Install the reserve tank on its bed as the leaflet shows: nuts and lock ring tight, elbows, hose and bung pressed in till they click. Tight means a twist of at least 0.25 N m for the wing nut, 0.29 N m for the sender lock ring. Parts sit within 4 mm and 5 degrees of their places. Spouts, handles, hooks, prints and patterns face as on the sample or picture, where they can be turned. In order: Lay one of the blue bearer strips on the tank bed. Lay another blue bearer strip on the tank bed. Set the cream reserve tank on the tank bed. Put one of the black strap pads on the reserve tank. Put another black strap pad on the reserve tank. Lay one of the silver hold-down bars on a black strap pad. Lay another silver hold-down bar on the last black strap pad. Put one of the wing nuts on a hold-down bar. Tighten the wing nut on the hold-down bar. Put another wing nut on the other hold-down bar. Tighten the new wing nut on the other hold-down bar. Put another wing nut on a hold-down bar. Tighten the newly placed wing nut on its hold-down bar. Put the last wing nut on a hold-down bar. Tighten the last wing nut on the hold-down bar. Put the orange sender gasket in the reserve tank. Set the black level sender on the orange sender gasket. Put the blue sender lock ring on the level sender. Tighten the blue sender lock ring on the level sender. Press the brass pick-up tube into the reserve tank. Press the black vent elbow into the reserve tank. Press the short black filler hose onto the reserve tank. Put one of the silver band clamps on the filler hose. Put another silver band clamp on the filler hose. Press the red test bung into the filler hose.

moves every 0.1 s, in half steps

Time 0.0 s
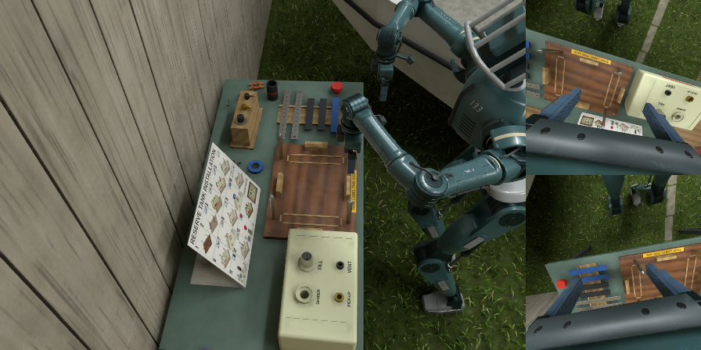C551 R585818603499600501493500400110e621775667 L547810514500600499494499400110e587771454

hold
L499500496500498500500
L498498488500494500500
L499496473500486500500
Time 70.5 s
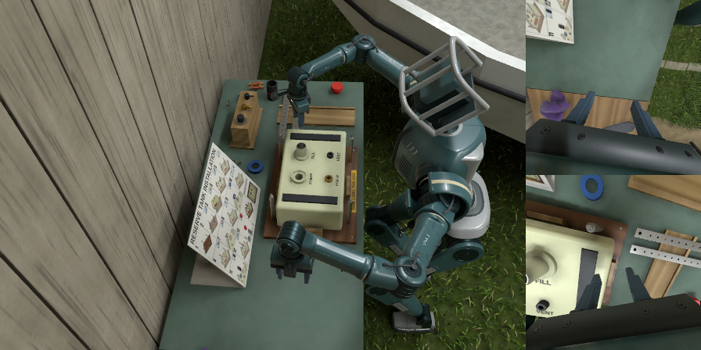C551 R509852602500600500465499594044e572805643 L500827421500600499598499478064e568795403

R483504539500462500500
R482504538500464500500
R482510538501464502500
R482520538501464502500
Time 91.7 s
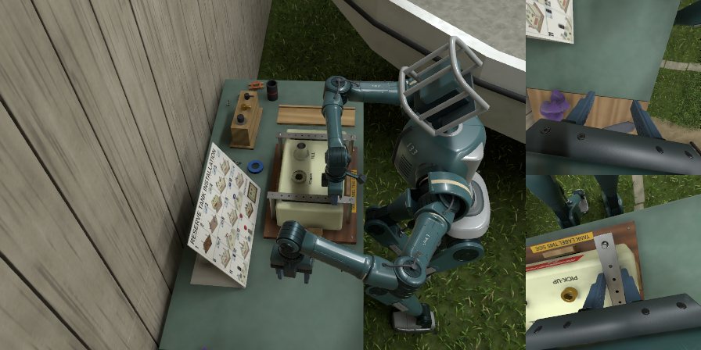C551 R536858511499600501488501401027e543804586 L499827421500600499598499478064e568795403

R498504501
R500504503500500503500
hold
hold
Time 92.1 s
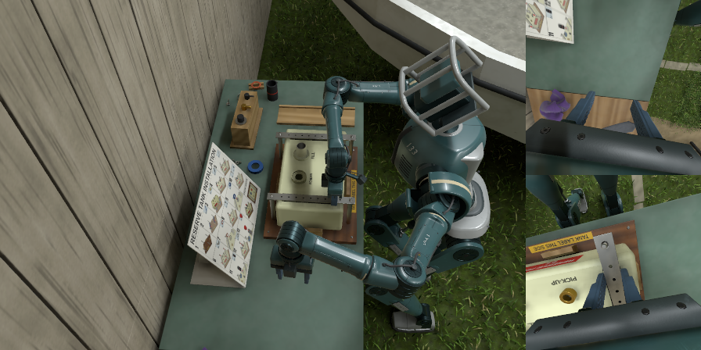C551 R536859511499600500488500401027e543804586 L500827421500600499598499478064e568795403

hold
hold
hold
R500498500
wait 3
R500500500500500500513 L499502508500496500500
R500498500 L497504518500490500460
R498490501 L494508531500482500460
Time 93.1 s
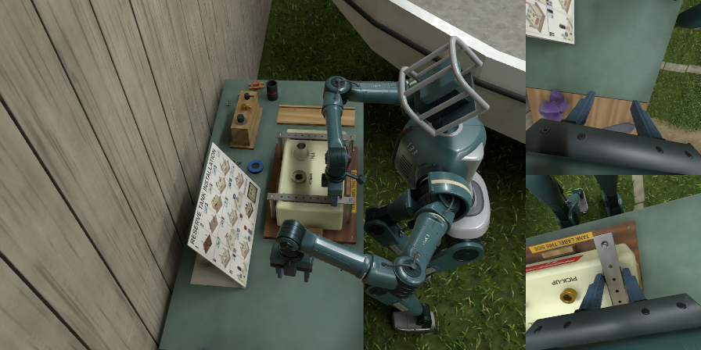C551 R536859511499600501488500401039e543804586 L499828422500600499598499481060e568795403

R498480504500502500500 L492512545500476500460
R497470518500508500500 L490516557500470500460
R492462535500512500518 L487516564500464500460
R488462558500520500500 L487516570500462500467
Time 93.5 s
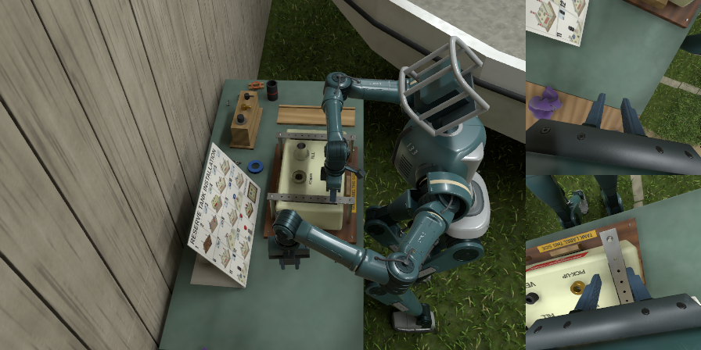C551 R535853515499600500483500401049e543801590 L497831434500600499600500503024e564794406

R483468578500526500500 L487518570500464500500
R479474592500532500500 L487518570500464500500
R478480597500534500500 L487516570500462500500e471488528
R478482600500534500500 L487516567500462500500e474484529
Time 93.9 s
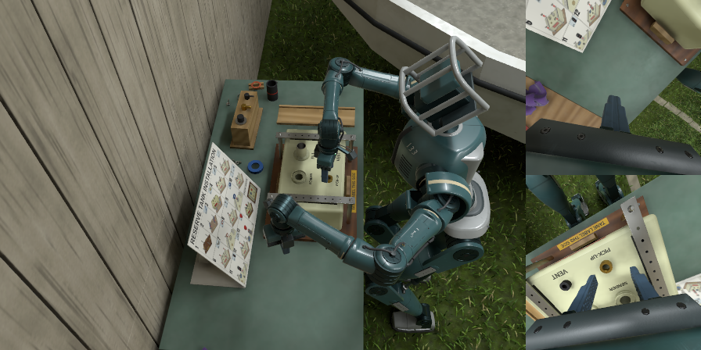C551 R531847534499600500462500408058e547799607 L494835449501600499595500530000e557792412

R478482600500534500500 L487516567501462502500
R478482600502534499500 L487518567501462502500
R478484600502534499500 L487518570500462500500
R476486601500534500500 L487518570500462500500
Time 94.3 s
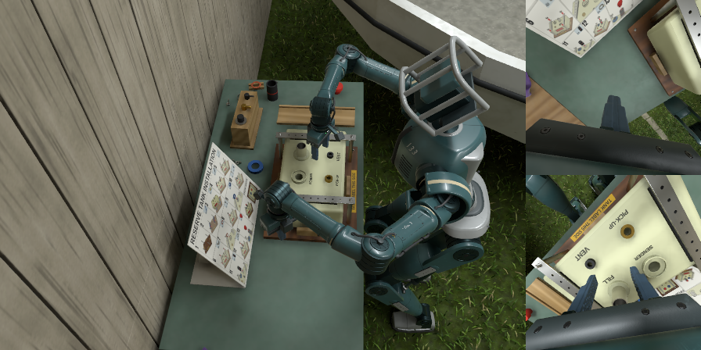C551 R526843555499600500440500420058e556798624 L491838463500600499583500556000e550790419

R478490603500534500500 L486518568500464500500
R479494602502534499500 L487518567501464502500
R478500600502534499500e546502550 L487518567501462502500
R477510598503534500500e545506546 L487516567500462500500
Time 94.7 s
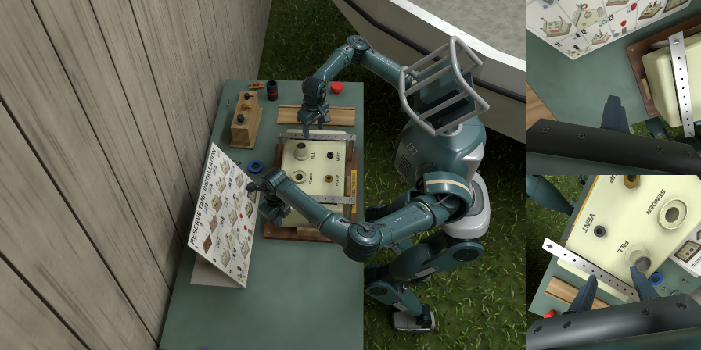C551 R522841577500600500421500438058e566800637 L488842478500600499565501576000e543790428

R478518597501534502500e544510542 L487516570500462500500
R478528597500534500500 L487518570500462500500
R479534594500532500500 L487518567500464500500
R480540590500532500500 L487518567501464502500
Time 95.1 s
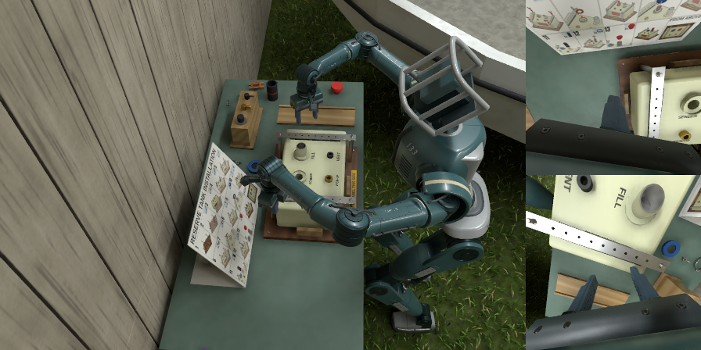C551 R517847598500600500408500460058e575803645 L485846493500600499541501591000e537790440

R481546588500530500500 L487518567501464502500
R483556581500528500500 L489514560500466500500
R484568572503524500500 L490512552500472500500
R485576564503522500500 L492510538500480500500
